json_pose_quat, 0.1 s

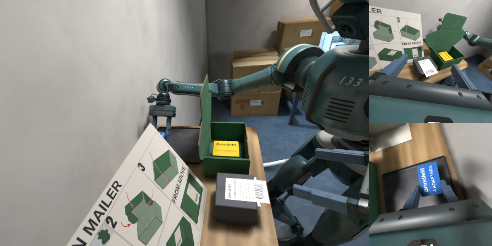R 633 -261 873, 26 54 -80, 90 -43 -1, 51. L 354 237 1047, 53 -79 -31, -83 -56 1, 110. Base. Camera 609 452 1334, -10 -85 -52, -98 18 -11
{"right": {"position": [0.633, -0.261, 0.873], "rotation": [0.171, -0.804, -0.503, -0.266], "gripper": 0.051}, "left": {"position": [0.354, 0.237, 1.047], "rotation": [0.278, 0.718, -0.376, 0.515], "gripper": 0.110}, "base": [0.000, 0.000, 0.000]}

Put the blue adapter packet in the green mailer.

{"right": {"position": [0.590, -0.289, 0.902], "rotation": [0.184, -0.808, -0.485, -0.280], "gripper": 0.048}}
